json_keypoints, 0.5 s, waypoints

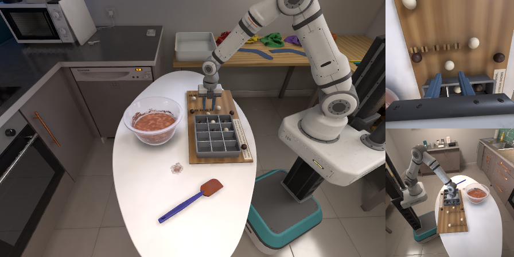R 390 -381 82, 0 1 -100, -92 40 1, 35. Base. Camera 818 307 688, -32 -65 -69, -90 44 1
{"arm": {"points": [390.0, -382.3, 202.0, 415.0, -392.2, 81.8, 364.2, -370.0, 82.2]}, "base": [0.0, 0.0, 0.000]}

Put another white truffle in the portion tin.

{"arm": {"points": [387.9, -390.5, 200.8, 412.8, -401.1, 80.6, 362.0, -378.9, 80.9]}, "base": [-0.1, 0.0, -0.001]}
